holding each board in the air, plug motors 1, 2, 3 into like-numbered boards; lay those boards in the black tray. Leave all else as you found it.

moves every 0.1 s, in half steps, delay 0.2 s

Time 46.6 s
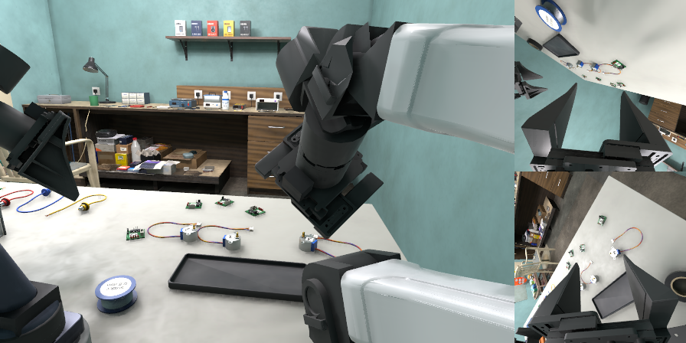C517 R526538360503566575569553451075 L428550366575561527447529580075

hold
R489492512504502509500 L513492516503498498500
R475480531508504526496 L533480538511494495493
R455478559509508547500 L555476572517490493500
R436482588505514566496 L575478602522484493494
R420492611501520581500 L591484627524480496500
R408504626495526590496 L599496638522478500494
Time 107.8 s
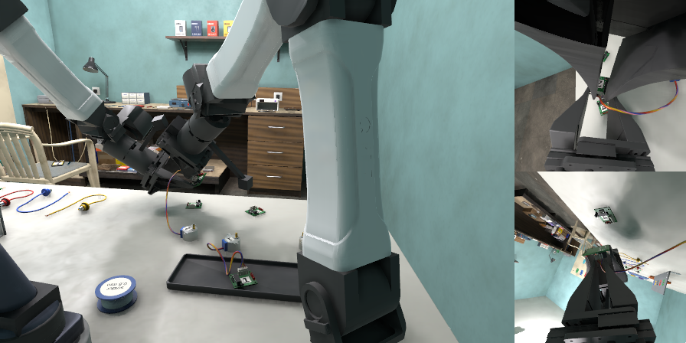C517 R461554414442557558469551420014 L467559413584554503469554422034

hold
R517524503
R517524503
L506486498
R516520506 L505488497501504494500
R514504517503508493500 L502496489498504497500
R512486533511510498500 L500506478493506500500
R515470545518512498500 L496516469489508502500
R518456553523514499500 L493524461484508506500
R519454554526514500500 L492524459
R519460550523514499500 L495522463
R517490525509510496500 L497506478493506500500
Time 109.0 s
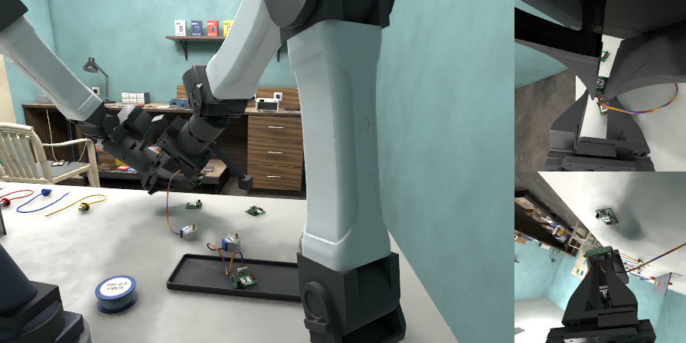C517 R462554415443557559469552420014 L467559413584554503469554422034

R516516502496506493500 L500492493499504496500
R515522497493506493500 L501490494501504494500
R515524497 L501488494
L501490494
hold
R512516499496504493500
R505496497499500498500 L502494496502502496500
R497476495502498503500 L503496501502502499500
R494472494503496505500
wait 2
R497476495
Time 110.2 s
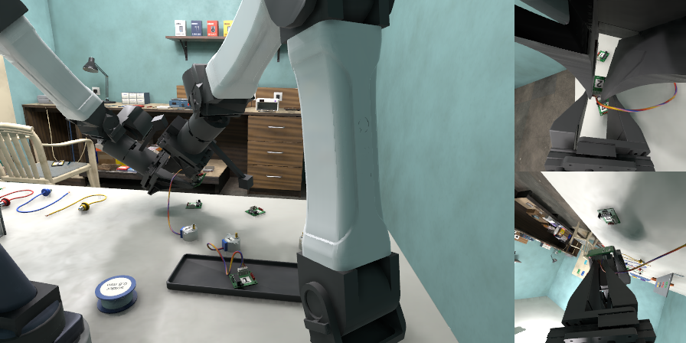C517 R462554415443557560469552421014 L467559413584554503469553421034

hold
R498480497502498503500
hold
hold
R497488495499498503500
R497494492498498501500 L503496501502500499500
R498496494
R498496494
R499496496498498501500
R499498496
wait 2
R503512493494498499500
R506526491493500497500 L503496501
R506528491492500496500
R505530489
hold
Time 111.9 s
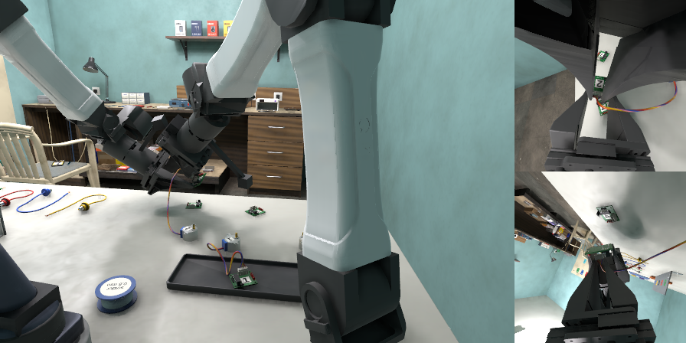C517 R461554414442556559469551420014 L467559413584554503469553421034

R506532491
R506532491
R505532489491500497500
R505532489
R505534489
hold
hold
R506532491492500496500
R507530493
R508532494
R508532494492502496500
R507534493
R510536493491502494500 L503494501
R518546491489504491500 L504490499501502497500
R526556488485506488500 L503486498502502496500
R527558487484508487500
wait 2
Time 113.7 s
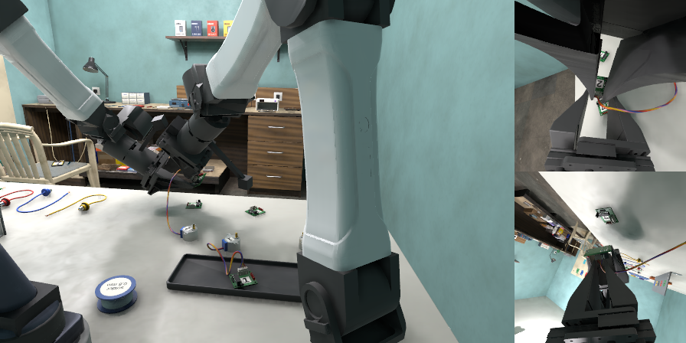C517 R462555414442557559469551420014 L467559413584554503469553421034

hold
R556588480476512478500 L504470495503506491500
R590624469466520467500 L503454493504510485500
R637664445452528453500 L503432491506514477500
R685702418437536438500 L504408485509518470500
R731736385420544423500 L507382478511522462500
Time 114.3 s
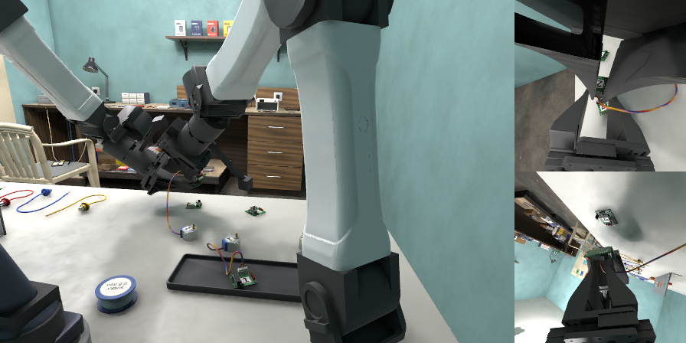C517 R462556414443558559469551420014 L467559413584555504469553421034

R768762358407552410500 L508362476513528455500
R771758354404556405500 L507358474
R764744356404560403500 L507356474512528453500
R762734360407560399500
R749720366412558403500 L507362474512528453500
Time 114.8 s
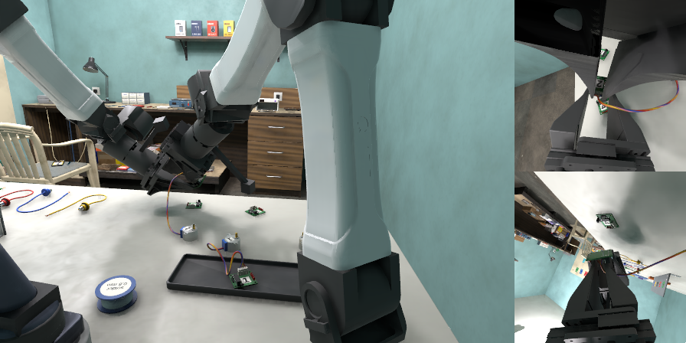C517 R464559414443558558469550419014 L467559414583555505469554422034

R691676400433546427500 L506386477509524463500
R620620442460532457500 L507418481506518472500
R557554470482516483500 L507452486503512483500
R507496493502502503500 L508480490500506493500
R498484497504498507500 L507486493
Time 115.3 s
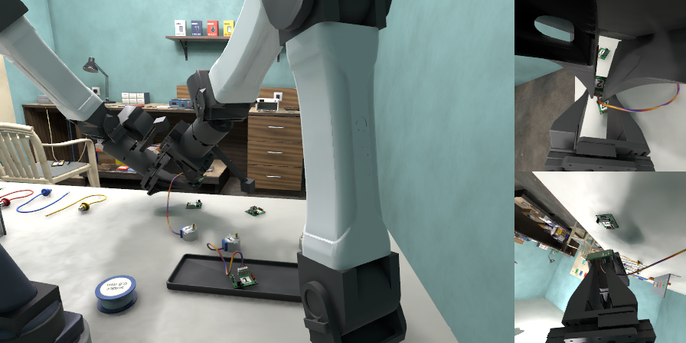C517 R464558415443559558469550419014 L467559414583555505469553421034

R499488498
R501492497501500504500 L507486496
L505486497500504493500
R499486498503500505500 L505488497499504496500
R476452504512492514500 L505498497499502498500
R451418509522486522500 L503510498498500504500
R446410509524484525500 L503514498498498504500
R453420509522486522500 L503512501
R477462508512492514500 L504500499498500501500
R501506504499500506500 L506488498499502496500
R505516504497502502500 L506486498
R505516504
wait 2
R498514501497500502510
R498514501497500502504
R498506497498500501500
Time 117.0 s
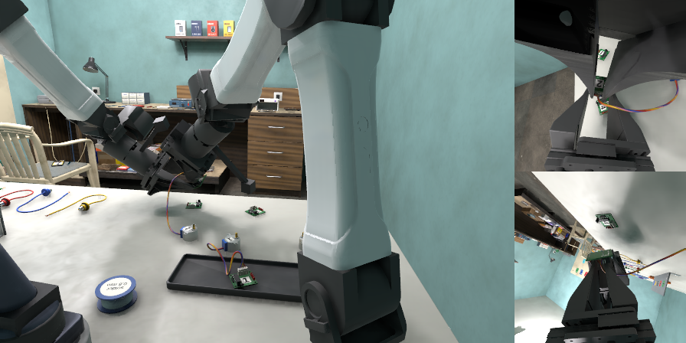C517 R463556415441556558469550419014 L468559413583555504468553421034

R500490493 L503490498501502497500
R504482481
R516472470497498499500
R533464456494500499500 L503492498
R549462444488506501500 L503494498499502498500
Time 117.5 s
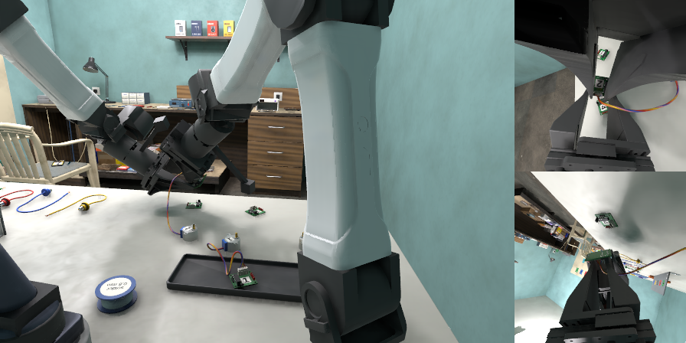C517 R462556414440556557470550419018 L468559413583555504469553421034

R568468447479514502500 L504494492499504503500
R594482464467526505500 L505492482501506509500
R618512482451540506500 L507492460501514519500
R635548494434554505500 L508488432501524531500
R641560503428562507520 L508482404503536541500
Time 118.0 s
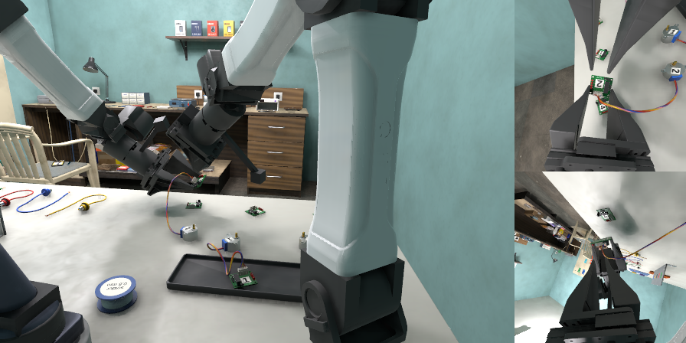C517 R469548409442557558465547419018 L467560413583556503468552421034

R640566508428566511500 L506474376506550549500
R633572505430564513527 L506482357506562556500
R624566502436562516500 L503500345505570562500
R600546506448552515500 L496514342504574564500
R570528509464538514500 L488524347505576566500
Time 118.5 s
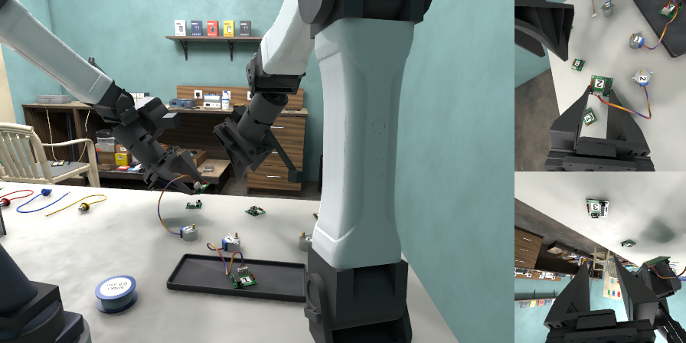C517 R496555414460573555436520426047 L472558398570571488443544431034

R540514507476526511500 L482536356505578566500
R517508501486514507500 L475540365506578563500
R503506498 L481536373508580559500
L488538381508578552500
L494544393508572545500
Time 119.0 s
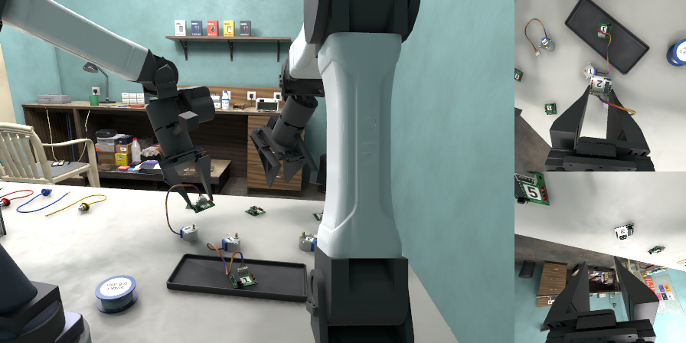C517 R512560417468581548419502442047 L478557372536588470409526467034

L497554413507562536500
L492558438506546527500
L488558464
L486546483503516512500
L489532498
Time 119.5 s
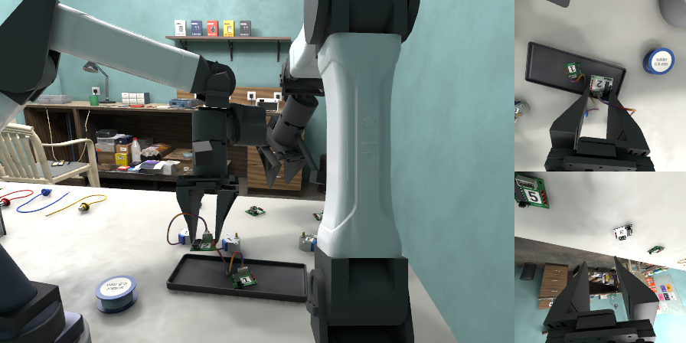C517 R512560416468582548418501443047 L481563353505594467400507506034

hold
hold
hold
L500516507501500497500
L504514514502496492500
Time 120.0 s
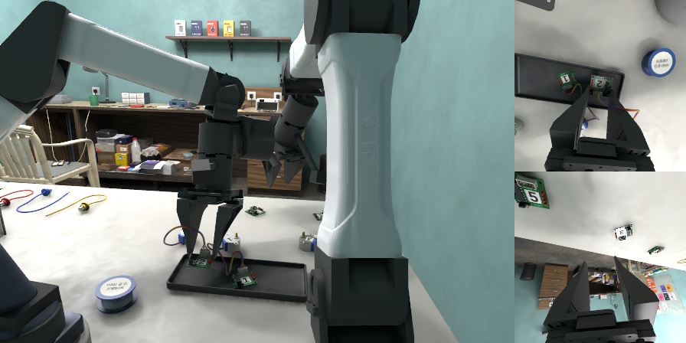C517 R512560416468582547418501443047 L480567350498595468401503514034

L501524516
L498530516502494492500
L496540512499496498500
L493548504496496505500
L497542499497498507500
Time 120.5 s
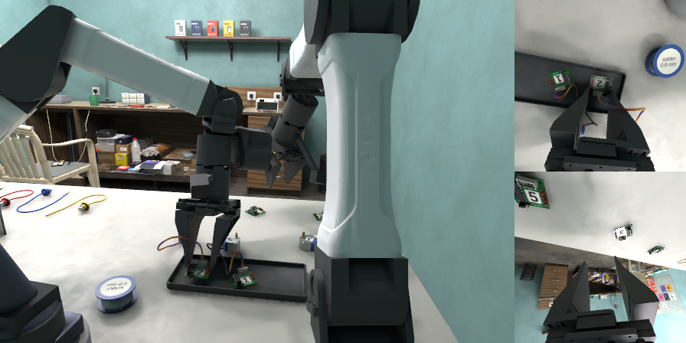C517 R512560416468582547418501443047 L479572350498595468401502513034

L495540496496500508500
L494540494
L493538497497500509510
hold
hold
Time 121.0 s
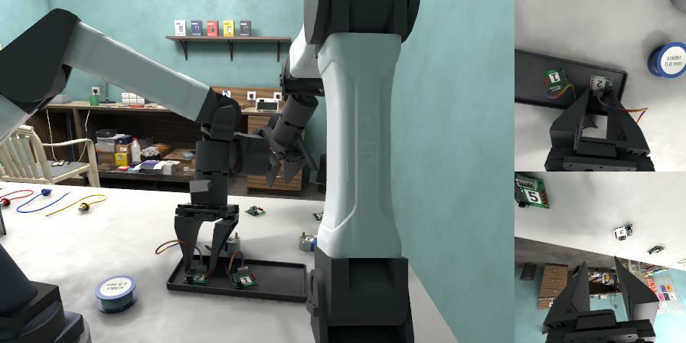C517 R512560416468582547418501443047 L479575350498594466401502512038

hold
L491518501
R498504504 L488494503500502507500
L491462511501502502500
L495428518502502496500
R498504504498500504500 L502402532507500488500
R495506503 L503388548509494484500
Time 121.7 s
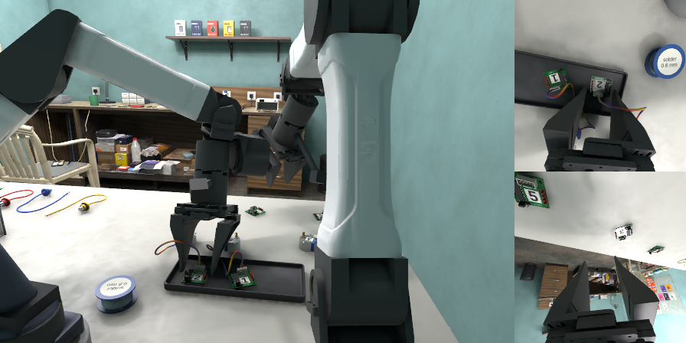C517 R512560416468582547418501443047 L478574350497594465401501512044

R482512502499496503500 L499388570511480483500
R466520503502492503500 L491398592511466483500
R445530500504484502500 L486418617507452488500
R426540496504478502500 L482442636503440493500
R419554486501476502500 L477468647497434499500
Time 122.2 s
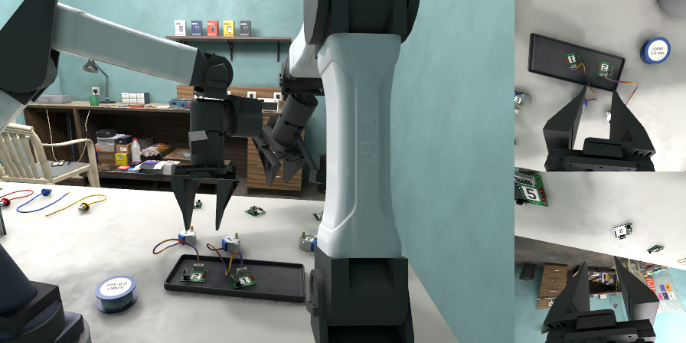C517 R511560416467582548419501442047 L479560358505595468401508506044

R426560482498476501500 L474486645495434503500
R448560484496482501500 L470492635493438504500
R470552487494488499500 L474498623492444503500
R486538493 L479504595492456503500
R492524498497496499500 L487506567492468503500
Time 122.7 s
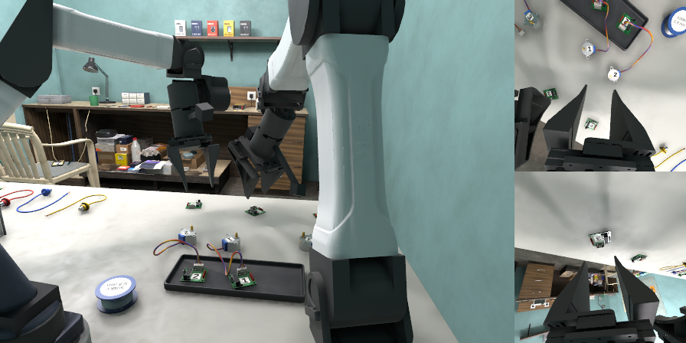C517 R498567414461581543426501432047 L474553388519595475406510467044

L495504537
L501502516
hold
hold
R502524496496496498500
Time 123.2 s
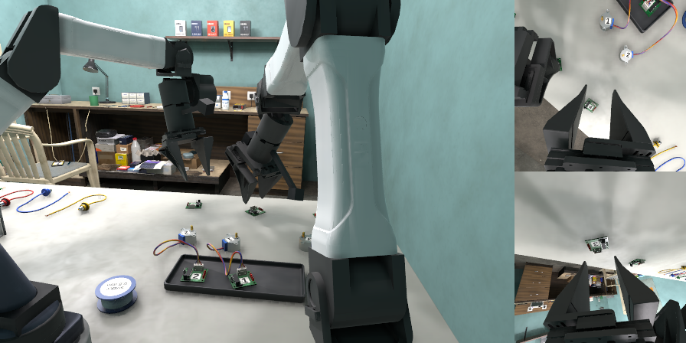C517 R497569413461582542427501432047 L471553399523595478413510452044

R507532493493496497500
R513542491492498496500
R517550489489498495500
R516552487488498496500
R514552488488498496500
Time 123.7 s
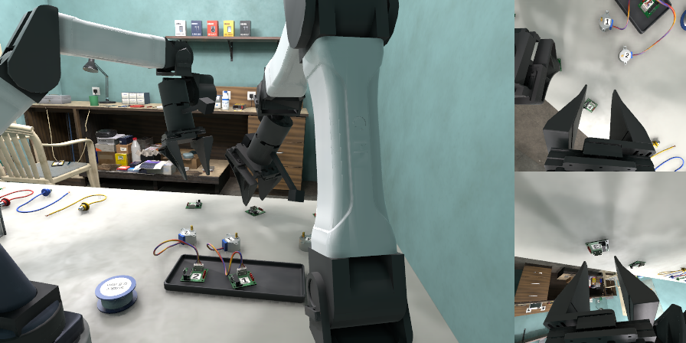C517 R498570413461583541427500431047 L471552399522595477413509452044

R508544490
R500534493492498498500
hold
R498522497494498499491
hold
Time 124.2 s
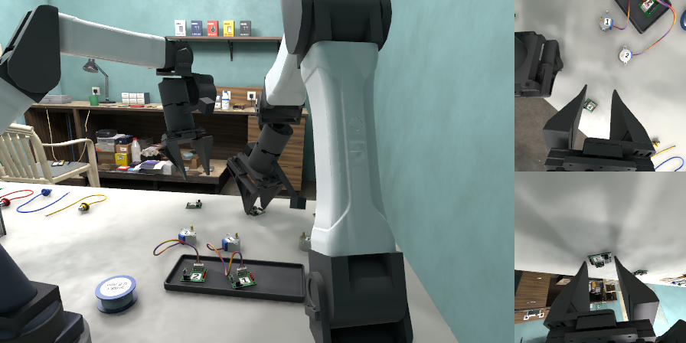C517 R499575412462585538428498431046 L471552399522595477413509452044

hold
hold
R499520496494498499497
hold
R498520494494498499492
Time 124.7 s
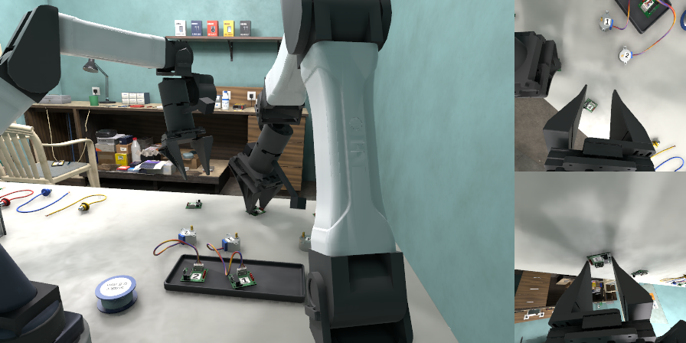C517 R499575413462585538428499431035 L471552399522595477413509452044

hold
hold
R501522494494500499504
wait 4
R499492496497498499490 L499508510496494501500
R498466497503496501500 L491506523496490501500
R484446491503490501500 L479506540496486501500
R468430485503480501500 L465504556496480501500
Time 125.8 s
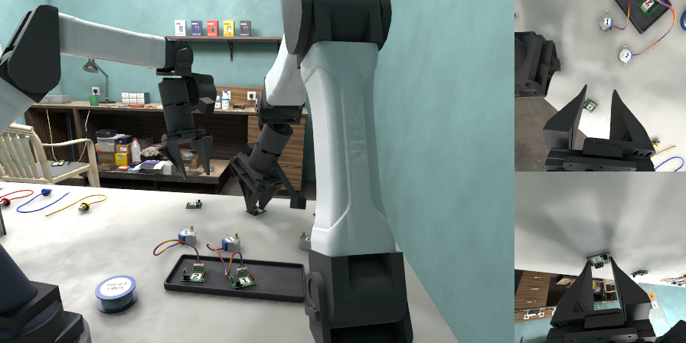C517 R499575413462585538428499431034 L471552399522595477413509452044

R450420485506470501500 L460506563497478499500
R433426487508460502500 L463508556496480501500
R432470478504458502500 L477510537496486501500
R443516468496462501500 L489510519
R462536472493472500500
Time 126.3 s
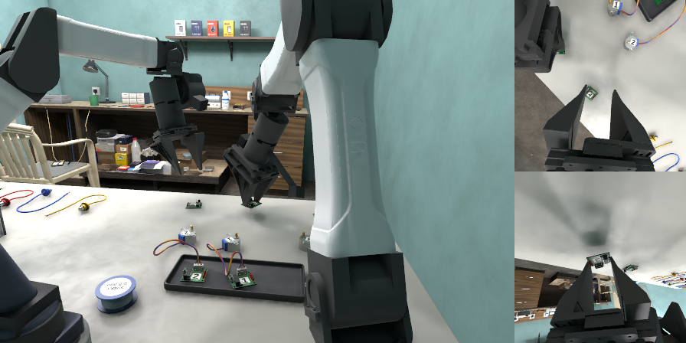C517 R494568411460585535434499425034 L465552408525595480418509443044

R479538483494482499500
R489538488
hold
hold
hold
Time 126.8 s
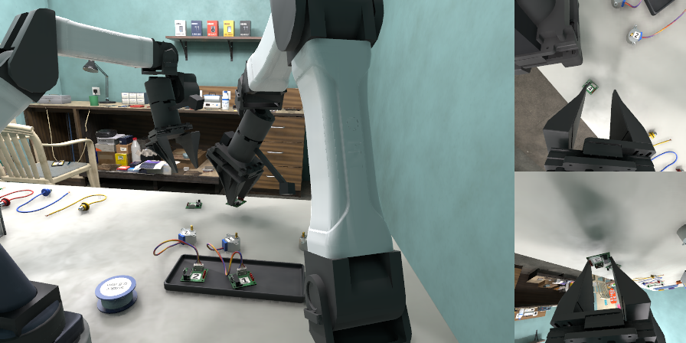C517 R487569409455585529446500416034 L463552410525595480420509441044

R497514502504498502500
R501512509508500502500
R502526506507502503500
R502536503503502501500
R502540499500500500500
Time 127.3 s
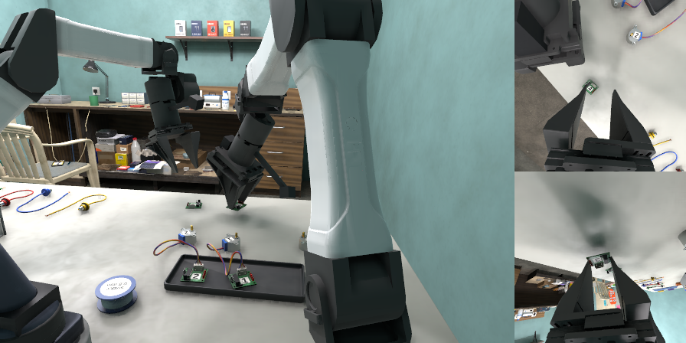C517 R488571409455585529446500416034 L463552410525595480420509441044

R501542494494500499500
R503544493
R502542492492500498500
hold
R503530493494500499512
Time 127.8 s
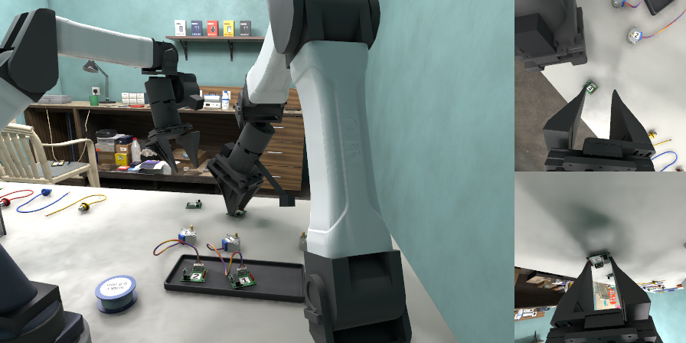C517 R488575409455584529446500416034 L463552410525595480420509441044

hold
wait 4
R505496497497504499500
R506464498500508500500
R513446494494518502500 L501510502
R521432491489530505500
